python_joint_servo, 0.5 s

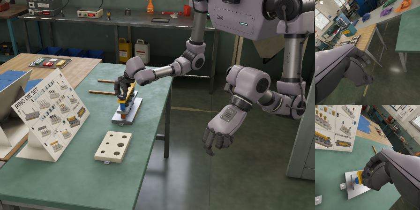R joints -7 7 98 -30 -89 87, 361 -419 151, 1 0 -100, 7 -100 0, 25, tips 13 28 124, 22 66 125, 5 69 126, -12 43 56, -28 40 51. L joints -1 13 129 10 -91 8, 440 311 314, 0 0 -100, -100 0 0, 36, tips 15 -21 124, 23 -72 125, 5 -72 126, -11 -40 66, -27 -37 59. Torso joints 673. Base. Camera 1027 812 869, -51 -71 -48, -81 58 2
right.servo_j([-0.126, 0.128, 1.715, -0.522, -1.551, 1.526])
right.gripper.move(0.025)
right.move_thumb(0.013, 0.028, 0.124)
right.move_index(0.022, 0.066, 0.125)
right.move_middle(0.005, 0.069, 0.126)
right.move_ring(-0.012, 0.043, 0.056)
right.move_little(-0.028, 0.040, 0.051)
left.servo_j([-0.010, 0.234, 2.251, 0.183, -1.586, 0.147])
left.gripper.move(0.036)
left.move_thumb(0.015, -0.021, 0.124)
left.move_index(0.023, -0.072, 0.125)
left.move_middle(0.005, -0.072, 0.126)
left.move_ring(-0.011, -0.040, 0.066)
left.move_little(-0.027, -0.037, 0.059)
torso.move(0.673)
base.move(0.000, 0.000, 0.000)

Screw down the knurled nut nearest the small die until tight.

right.servo_j([-0.351, 0.294, 1.898, -0.250, -1.113, 0.959])
right.gripper.move(0.030)
right.move_thumb(0.012, 0.025, 0.124)
right.move_index(0.023, 0.069, 0.125)
right.move_middle(0.005, 0.072, 0.126)
right.move_ring(-0.012, 0.043, 0.055)
left.servo_j([-0.009, 0.239, 2.250, 0.186, -1.586, 0.149])
